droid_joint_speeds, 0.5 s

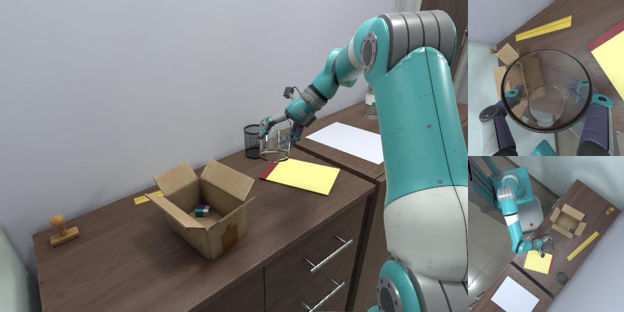R joints 91 35 79 20 84 21, 206 -455 184, 66 -3 -75, -67 -47 -58, 65, tips 0 -40 121, 10 39 123, -10 40 123. Torso joints 513. Camera 249 196 503, 8 -87 -49, -100 -5 -7

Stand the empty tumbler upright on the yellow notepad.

[0.15, -0.02, 0.40, 0.75, -0.80, -0.73, 0.53, 0.000, 0.000, 0.000, 0.000, 0.000, 0.000, 0.000, 0.000, 0.000, 0.000]
